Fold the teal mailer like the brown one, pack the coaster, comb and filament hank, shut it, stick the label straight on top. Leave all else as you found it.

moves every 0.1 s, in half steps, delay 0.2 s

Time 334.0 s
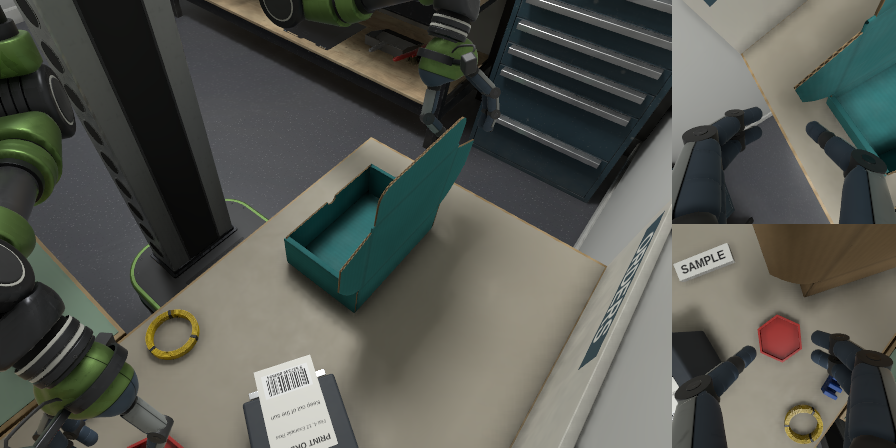C551 R443631274498595469400500508060t500460645i512538647m488537646e395592372 L557614390540583461409532476047t500533645i512468647m488468646e482591460

hold
hold
R503520501t500492500i500509500m500509500
R506544498500498500500t500484500i500517500m500517500
R508566497t500481500i500519499m500520500
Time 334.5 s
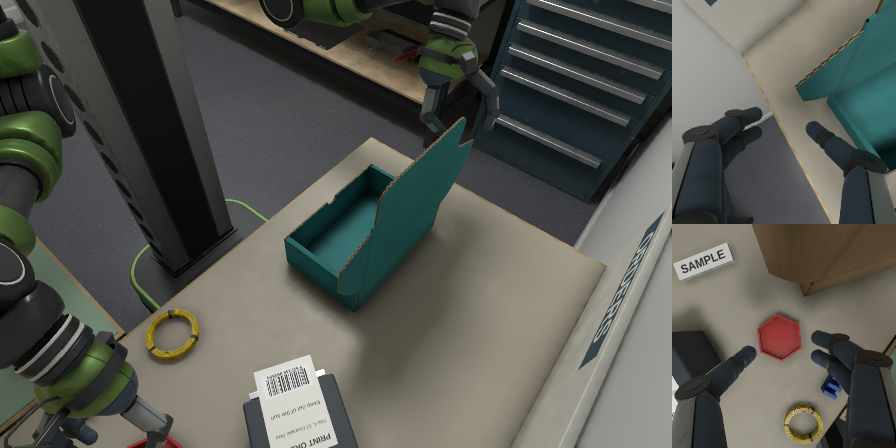C551 R443631274498595469400500508060t500460645i512538647m488538646e395592372 L557614391540583461409532476047t500533645i512468647m488468646e482591460

R509576496498498501500i500514499
R508574497498498501500t500493500
R504568499i500503500
R501560502
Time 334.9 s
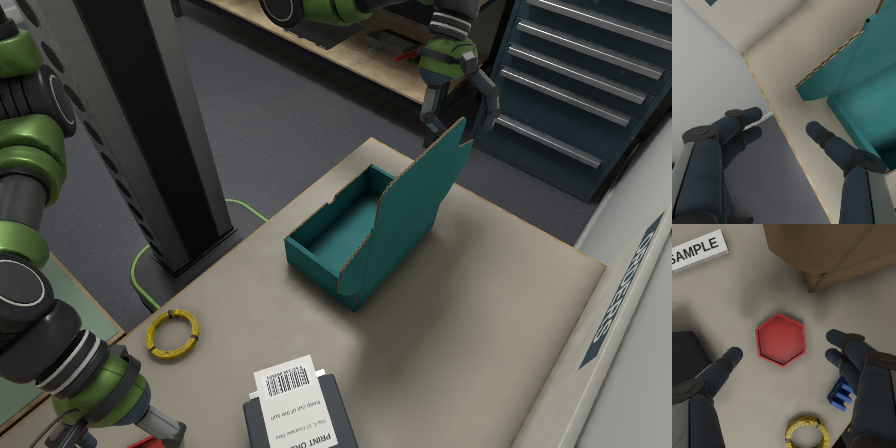C551 R444641273498595469400500507098t500442645i512557646m488557647e395592372 L557614391540583461409532476047t500533645i512468647m488468646e482591460

R499554503
R499538503
hold
hold
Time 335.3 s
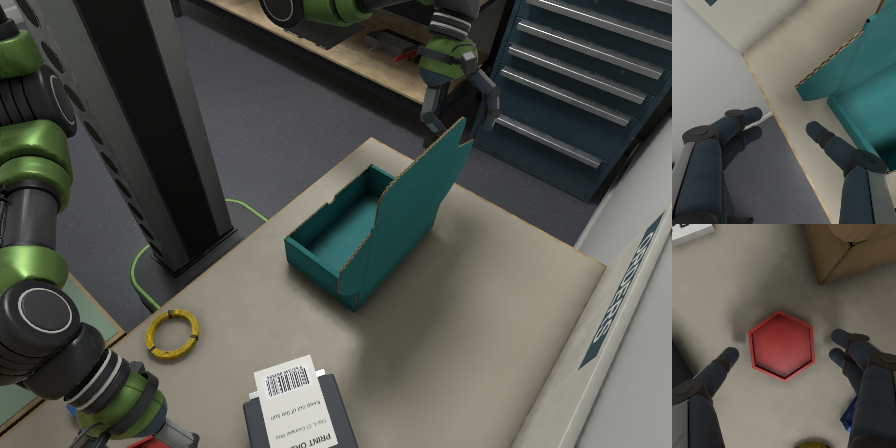C551 R444651273498595469400499506101t500440645i512559646m488558646e396592372 L557614391540583461409532476047t500533645i512468647m488468646e482591460

hold
hold
Rt500509500i500491500m500491500
Rt500512500i500487500m500487500
Rt500512500i500488500m500487500
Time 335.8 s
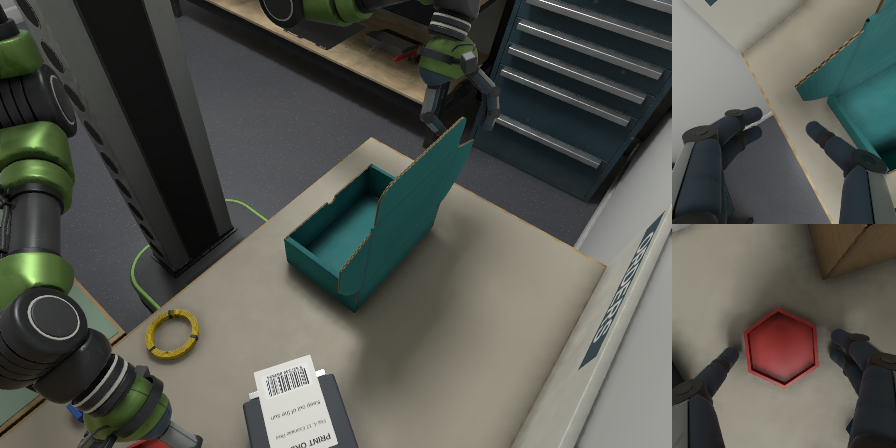C551 R445653273497595469400499506101t500440645i512558646m488559646e396592372 L557614391540583461409532476047t500533645i512468647m488468646e482591460

Rt500512500i500488500m500487500
Rt500501500i500499500m500498501
Rt500504500i500496500m500496501
Rt500508500i500493500m500493501
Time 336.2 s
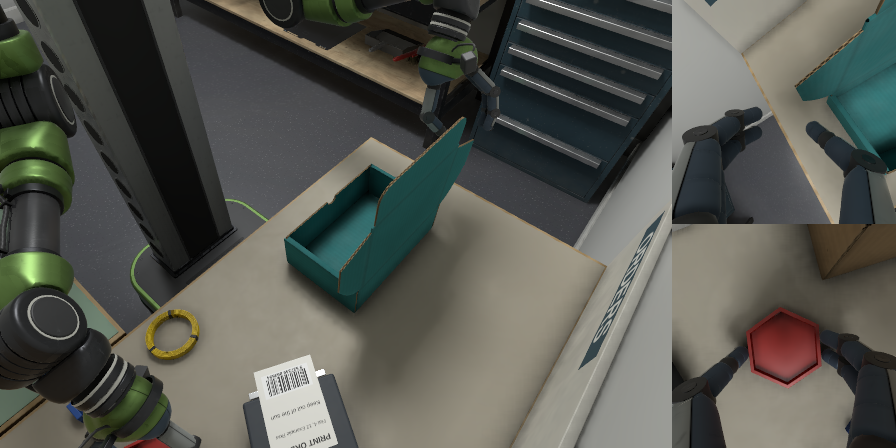C551 R445653273497595469400499506077t500453645i512546646m488548646e396592372 L557614391540583461409532476047t500533645i512468647m488468646e482591460

Rt500512499i500490500m500491500
R498484501m500490500
R500454500t500511499i500489500m500489500
R501420502502500499500t500511499
R502394506t500512499m500485499
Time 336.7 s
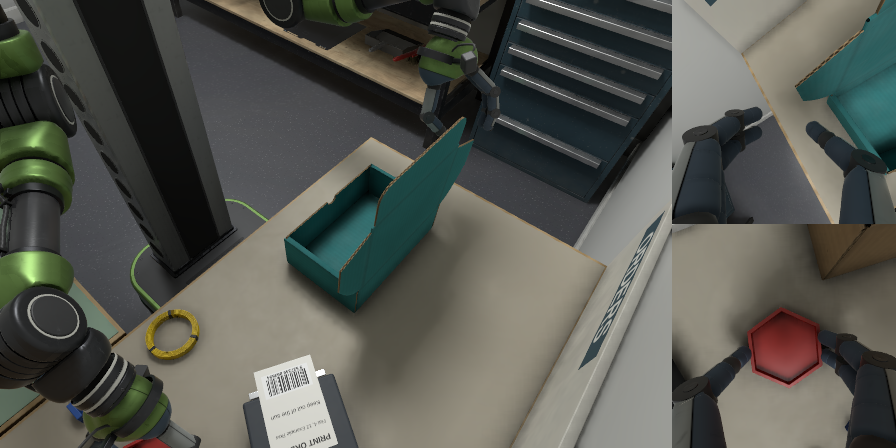C551 R445652273497595469400499506073t500456645i512543647m488548647e396592372 L557614391540583461409532476047t500533645i512468647m488468646e482591460

R513390523502498499500
R530402550502498499500
R550430580504496499500
R564460604504496499500
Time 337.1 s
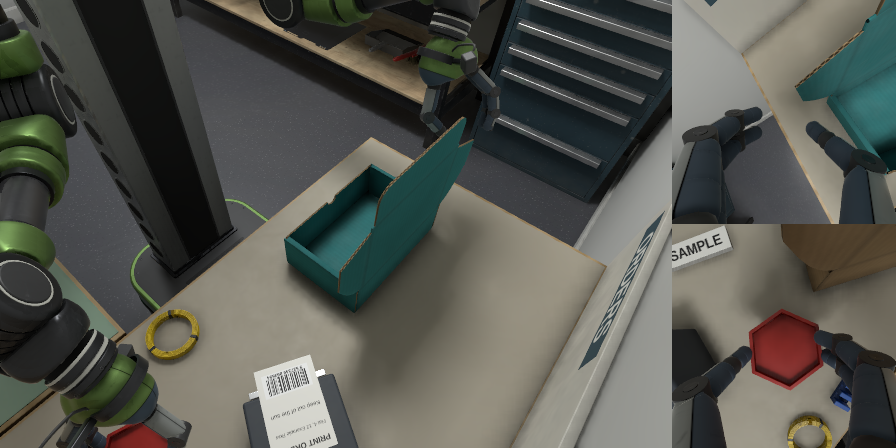C551 R447635276498595470400500506071t500456645i512541647m488548647e396592373 L557614391540583461409532476047t500533645i512468647m488468646e482591460

R573484619506496498500
R578494626504496499500
R579498628506494498500
R579500628506492498500
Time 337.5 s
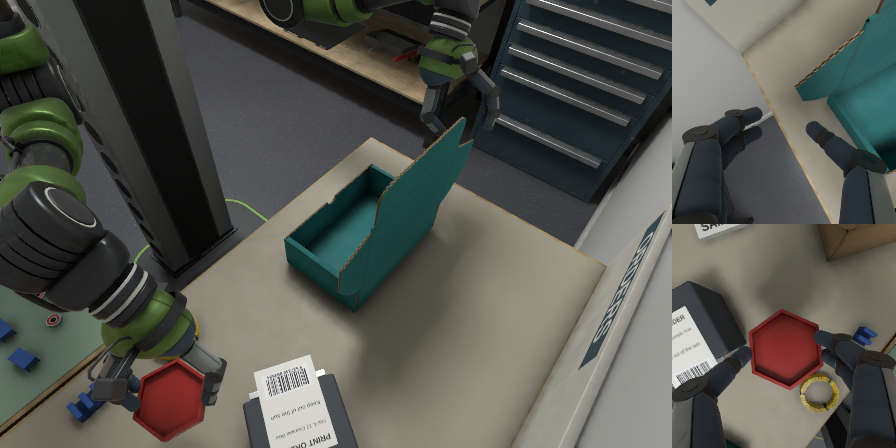C551 R456630291499596472400500504071t500456645i512541647m488548647e395593378 L557614391540583461409532476047t500533645i512468647m488468646e482591460

R579502628506490498500
R581502627506490498500
R581502627506490498500
R582502625506490498500
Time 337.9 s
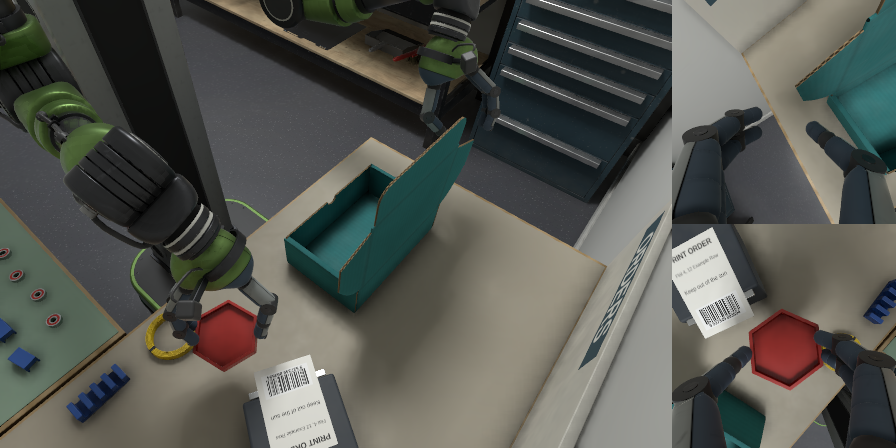C551 R469630311500597474400500500071t500456645i512541647m488548647e393594385 L557614391540583461409532476047t500533645i512468647m488468646e482591460

R584500622506490498500
R591500617508490497500
R598500610508492497500
R605500606508492497500
